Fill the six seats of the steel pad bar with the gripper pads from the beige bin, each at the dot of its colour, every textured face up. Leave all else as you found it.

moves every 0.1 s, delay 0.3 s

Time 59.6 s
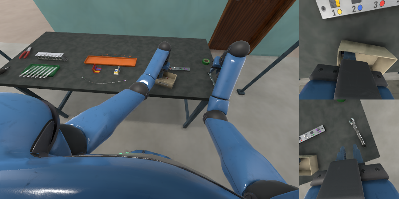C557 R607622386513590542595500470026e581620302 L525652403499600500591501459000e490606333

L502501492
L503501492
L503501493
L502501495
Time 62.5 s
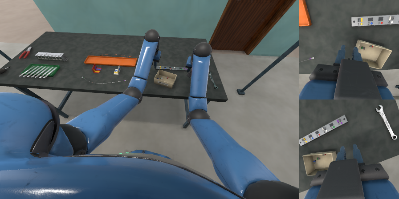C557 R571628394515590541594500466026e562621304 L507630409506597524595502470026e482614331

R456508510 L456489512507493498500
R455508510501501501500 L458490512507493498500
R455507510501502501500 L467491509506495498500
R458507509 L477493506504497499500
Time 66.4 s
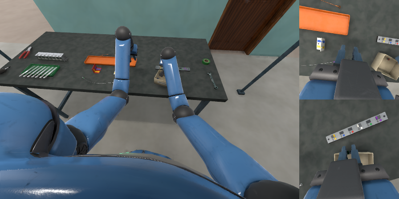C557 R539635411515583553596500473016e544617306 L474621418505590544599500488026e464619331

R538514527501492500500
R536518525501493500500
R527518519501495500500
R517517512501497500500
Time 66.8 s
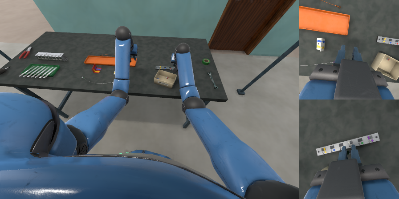C557 R556638424508583555599500485016e554609313 L474621418505590544599500488026e464619331

R508510506
hold
hold
hold
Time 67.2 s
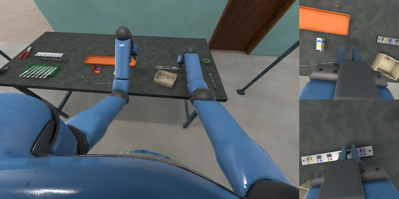C557 R567645431504583556600500492016e561599318 L474621418505590544599500488026e464619331

hold
hold
R499501499502500500500
R500502499504500500500
R500505499507500499500
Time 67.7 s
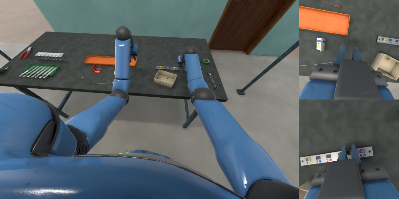C557 R567646431505583556600500492016e562598318 L474621418505590544599500488026e464619331

R500506498509500499500
R500506498506500499500
R500503499
R500502499
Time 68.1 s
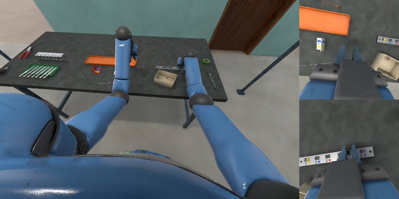C557 R567647431505578562600500492016e562605315 L474621418505590544599500488026e464619331

R500501499499500500500
R500501500494500501500
R500502500488500501500
R500501500491500501500
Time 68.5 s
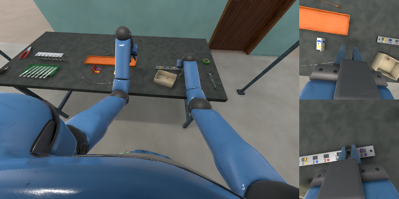C557 R567649430506576565600500492016e561610313 L474621418505590544599500488026e464619331

R500501500
hold
hold
R500501500500500500510
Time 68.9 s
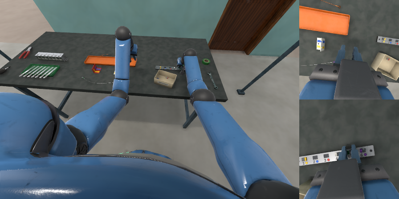C557 R567649431505583556600500492016e562600318 L474621418505590544599500488026e464619331

R500501500500500500509
hold
hold
hold
hold
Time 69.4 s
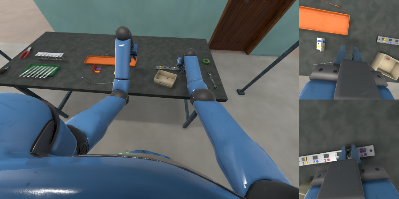C557 R567649431505583556600500492025e562600318 L474621418505590544599500488026e464619332

R500498500
R501494499
R507487494499501500500 L504501499499499499500
R516482483498503500500 L511503496498496498500
R523480474498504501500 L520505492497492496500
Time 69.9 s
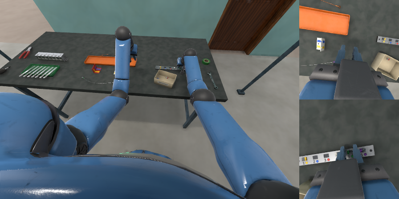C557 R567649430505583556600500492025e562600318 L474621418505590544599500488026e464619331

R527481470497505501500 L530508488495488494500
R528481469496505501500 L536510487494486494500
R529481468497505501500 L537511487493486494500
R528482468497504501500 L536511486493486493500
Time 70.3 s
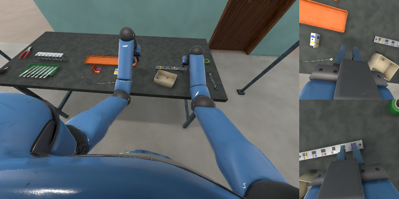C557 R575641422506584553599500487025e565607314 L481623416506591541600495497026e466619331

R529483468497504500500 L536511486493486493500
R529483468497505500500 L537511486493485494500
R529483467496505500500 L537510487493485495500
R530483468497504500500 L536511487493486495500
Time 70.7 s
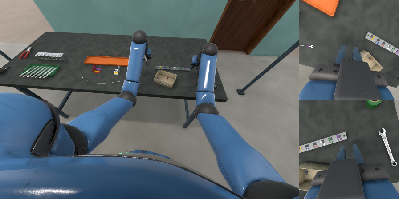C557 R587633408509587549598501481025e570615308 L497628410507594532597486520026e474620329

R530484468497504500500 L536511487494485495500
R525485472497504500500 L532509488495487496500
R518488479498503500500 L524506491496491497500
R511493487 L514504495497494498500
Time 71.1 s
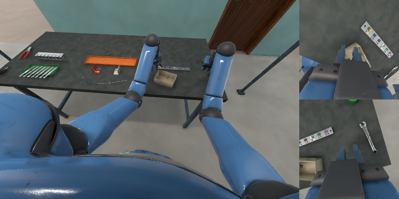C557 R601625392512589544596500473025e578619304 L515634404508597523587482546026e484618327

R505498495499501500500
hold
hold
R499499500
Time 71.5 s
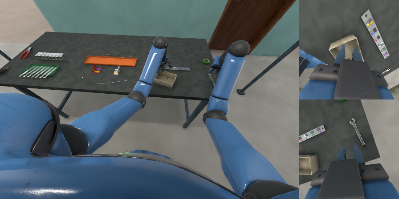C557 R607621386513590542596500470025e581620302 L523636401509598519581482556026e487617327

hold
hold
R500499500
hold
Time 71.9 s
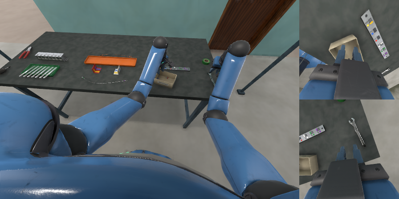C557 R607621386513590542595500470025e581619303 L523636401509598519581482555026e487617327

R500499499
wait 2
L500500499500496499500
L500500498500492498500
L499500497500489497500
L498501497499485497500
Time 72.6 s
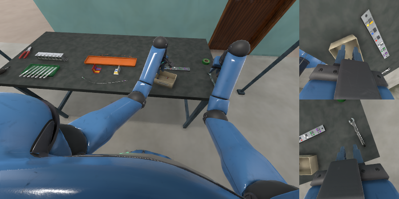C557 R607621386513590542595500470025e581619303 L522636401509598519581482556026e487617326

L498501497499483496500
L499501497500483496500
L498501497500483496500
L498501497499483496500
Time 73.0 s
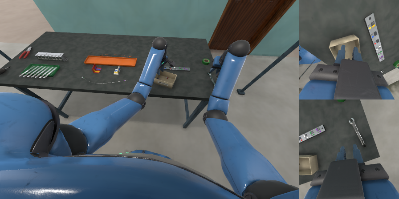C557 R607621386513590542595500470025e581619303 L522637400509598520570479569026e486618326

L498503497498484496500
L499506497497486498500
L499513498493491501500
L500520499490495504500
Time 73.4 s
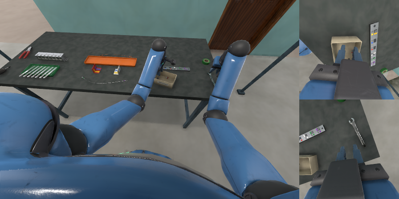C557 R607621386513590542595500470025e581619303 L521637399510597522545476586026e485621324

L500525500488497506500
L500526500487499506500
L500519499491500504500
L500511499
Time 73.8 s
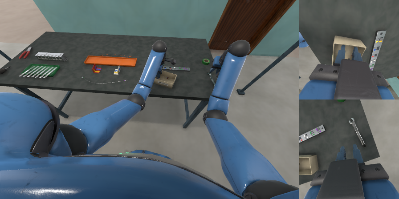C557 R607621386513590542595500470025e581619303 L521643398506599513534485593026e486619325

hold
hold
hold
L500500500
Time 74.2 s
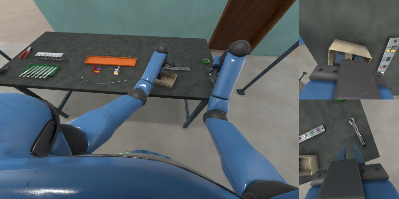C557 R607621386513590542595500470025e580619302 L521652398500600500533500594026e488614328

L500500500500500500487
hold
hold
hold
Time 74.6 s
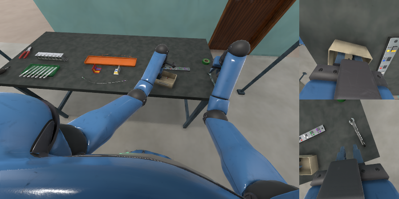C557 R607621386513590542595500470025e581619303 L521652398500600500533500594026e488614328

L500500500500500500493
L505499501
L511498502
L513499502
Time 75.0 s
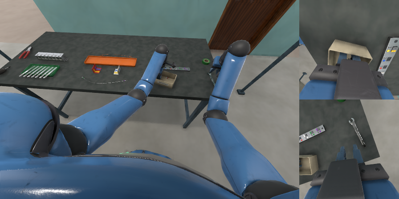C557 R607621386513590542595500470025e581619303 L521652398500600500533500594017e488614328

L512500502
L507500502
L502500501500500500510
L500500500500500500509
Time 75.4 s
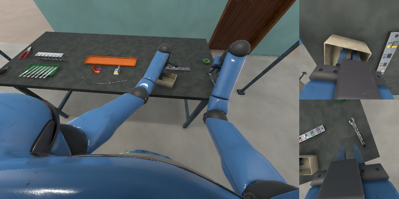C557 R607621386513590542595500470025e581619303 L526652399500600500533500594017e490611329

hold
hold
hold
hold
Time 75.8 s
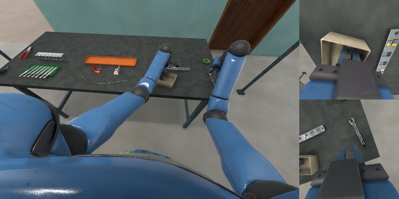C557 R607621386513590542595500470025e581619303 L527652400500600500533500594017e491609330

hold
L498499500501500503500
L497499501502500507500
L497498501504501511500
L496497501506501514500
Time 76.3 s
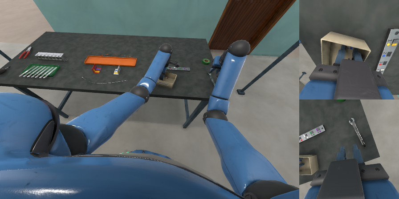C557 R607621386513590542595500470025e581619303 L527652400500600500533500594026e491610330

L495498501506500516500
L495498501506500517500
L495498502506500517500
L495497502506500516500
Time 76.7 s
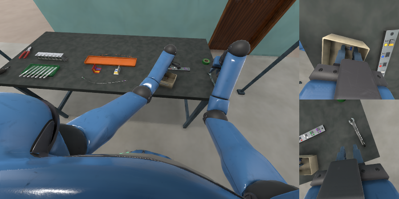C557 R607621386513590542595500470025e581619303 L525652400484599506534500594026e495608329

L496497501505500514500
L497498501505500512500
L498498501503500507500
hold
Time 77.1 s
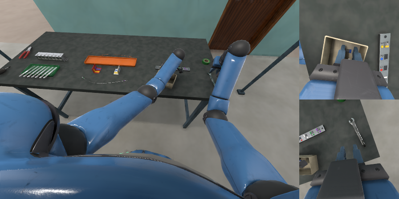C557 R607621386513590542595500470025e581619303 L523651401460590514534500594026e501604327

hold
L500500499500500500487
hold
hold
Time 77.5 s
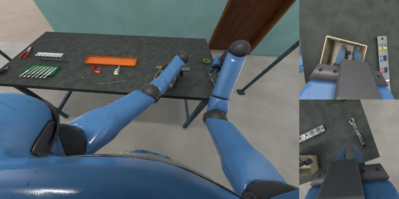C557 R607621386513590542595500470025e581619303 L522650401450585518534500594026e504602327

hold
L500500500500500500493
hold
hold
L500494501499503499500
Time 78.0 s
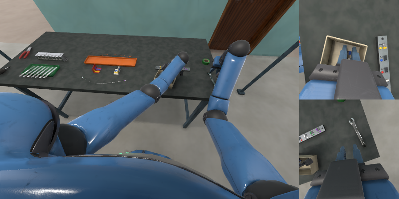C557 R607621386513590542595500470025e581619303 L522650401450585518534500594017e504602326

L500487502499507498500
L501480503498512497500
L501474504497515497500
L502473505498517498500
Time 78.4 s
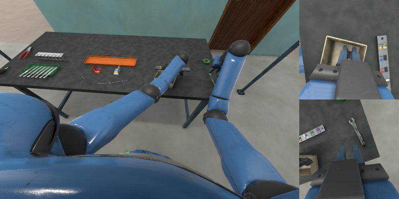C557 R607621386513590542595500470025e581619303 L522649401450585518536501593017e504602326

L503477507498517498500
L504484511498517498500
L505491514499517498500
L506496515500517498500
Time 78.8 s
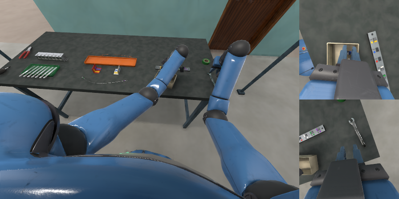C557 R607621386513590542595500470025e581619303 L523638404460588527558501581017e501607325

L507499516500517498500
L508500516500517499500
L507500517500518499500
L507500517501518499500
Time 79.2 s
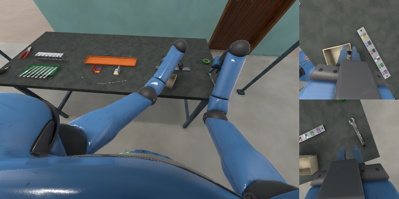C557 R607621386513590542595500470025e581619303 L525634409470589533575501566017e500607326

L507501517502517499500
L507503517502517500500
L507506517502517500500
L508509518503517500500
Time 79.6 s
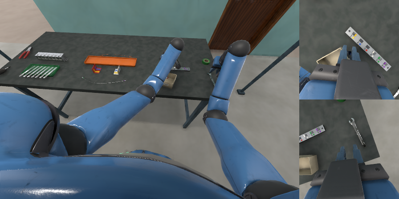C557 R607621386513590542595500470025e581619303 L529635417482589541592500540017e498605329

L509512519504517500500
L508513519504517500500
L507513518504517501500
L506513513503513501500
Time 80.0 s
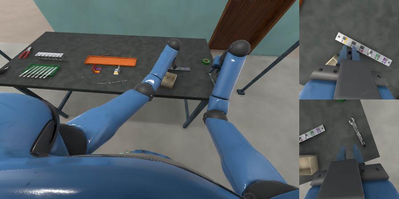C557 R607621386513590542595500470025e581619303 L532637424492588547598499518017e497604330

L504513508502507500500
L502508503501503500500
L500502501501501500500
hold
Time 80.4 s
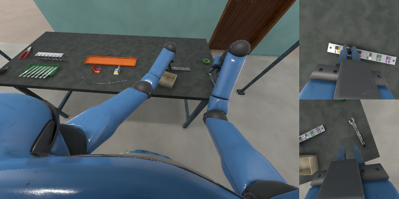C557 R607621386513590542595500470025e581619303 L535644432503585552600500494017e495602332

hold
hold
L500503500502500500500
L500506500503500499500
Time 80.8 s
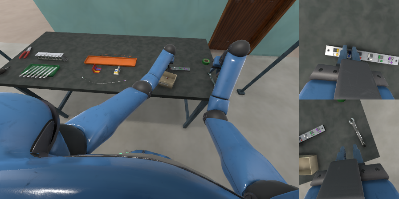C557 R607621386513590542595500470025e581619303 L535646433504585553600500491017e494603332

L500506500
L500504500501499500500
L500502499
L500501498499500500500
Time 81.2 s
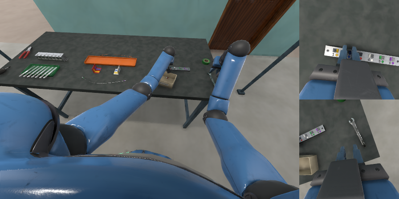C557 R607621386513590542595500470025e581619303 L535648433505583555600500492017e494605331

L500502499493501500500
L500503500488500501500
L500503500491500501500
hold
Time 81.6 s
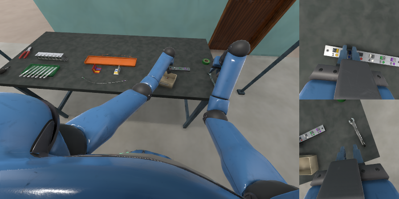C557 R607621386513590542595500470025e581619303 L535648433504584554600500492017e494605331

L500501499499500500500
hold
hold
L500501499500500500510
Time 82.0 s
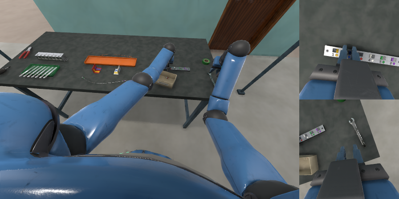C557 R607621386513590542595500470025e581619303 L535649434504589546600500492017e495593336

L500501499500500500509
hold
hold
L500499500
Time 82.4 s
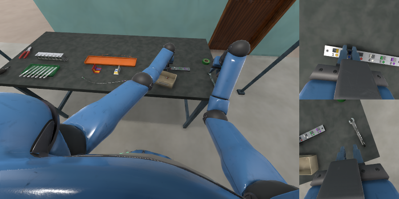C557 R607621386513590542595500470025e581619303 L535649434504589546600500492017e495593336

L500494499499500500500
L500487495498501500500
L499478484496504501500
L499473471493507501500
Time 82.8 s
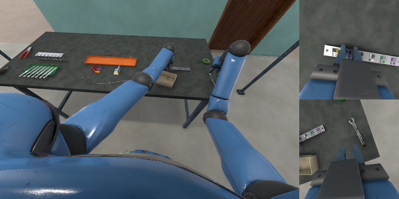C557 R607621386513590542595500470025e581619303 L535649433504589545600500492026e495593336

L499476461491508501500
L499482457490509501500
L499491453489510501500
L499498452490509501500
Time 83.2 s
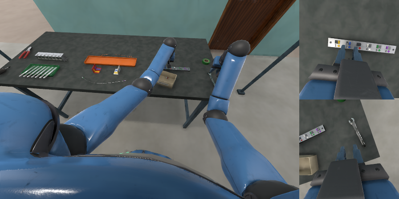C557 R607621386513590542595500470025e581619303 L535639424506592538599500485026e494600334

L499502459491508500500
L499502470493506500500
L499501484496503500500
L500500495
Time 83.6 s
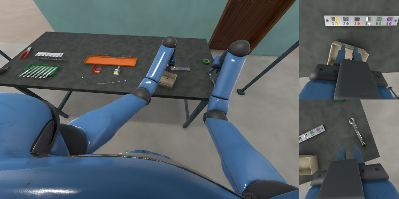C557 R607621386513590542595500470025e581619303 L535636404509597523596498471026e493611328

L500500499
hold
hold
L500504500498500501500
L501510501496501502500
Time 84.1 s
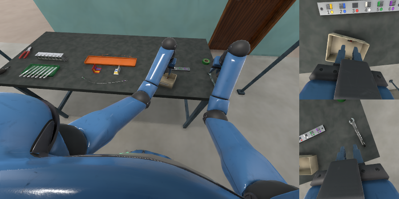C557 R607621386513590542595500470025e581619303 L535636398511598518594496467026e492614325

L502517503494502504500
L503523504492502506500
L504525503491502506500
L503524503492502505500
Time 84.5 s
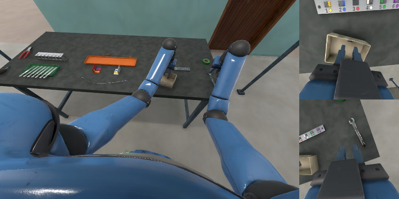C557 R607621386513590542595500470025e581619303 L535640399508599514594497466026e493613326

L501517501495501503500
L500509500
hold
hold
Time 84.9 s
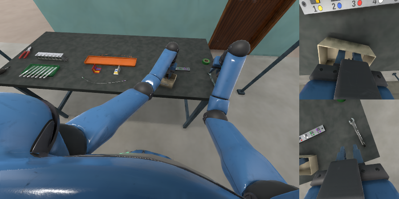C557 R607621386513590542595500470025e580619302 L536651400500600500593500464026e496604331

L500500500
hold
L500500500500500500487
hold
hold
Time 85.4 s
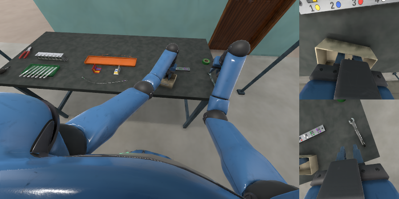C557 R607621386513590542595500470025e581619303 L536652400500600500593500464026e496602331

hold
hold
L500499499500500500493
hold
L498499496
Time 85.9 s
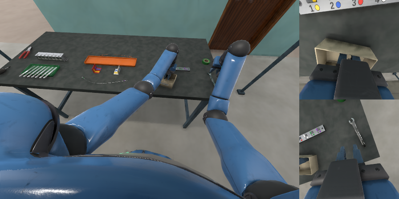C557 R607621386513590542595500470025e581619303 L536652400500600500593500464017e496602331

L495499492
L494499489
L495499489
L497500493
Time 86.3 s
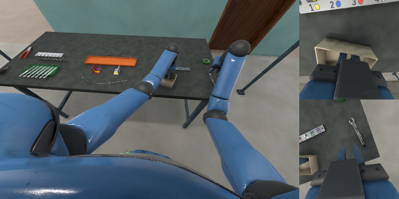C557 R607621386513590542595500470025e581619303 L536652399500600500593500464017e496604331

L499501498499500500510
L500501500499500500509
L500500500500500500500
hold
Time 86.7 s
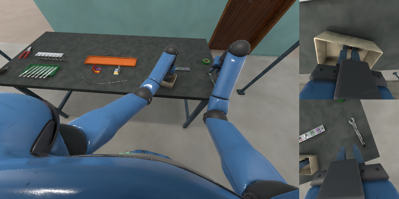C557 R607621386513590542595500470025e581619303 L534652395500600500593500464017e495610328

hold
L500499501503500499500
L500499502506500498500
L501499502509500497500
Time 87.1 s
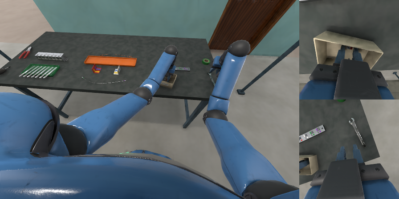C557 R607621386513590542595500470025e581619303 L534652395500600500593500464027e494610328

L502498503512500495500
L501498503514500494500
L501498504515500494500
L502499504515500494500
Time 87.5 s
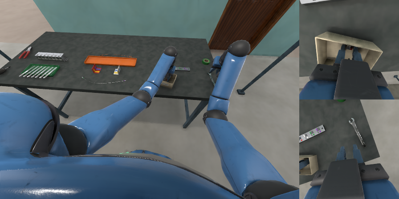C557 R607621386513590542595500470025e581619303 L534652396504599511593500464026e492617323

L502499504515500495500
L502498504515500495500
L502498504515500494500
L501498503513500494500
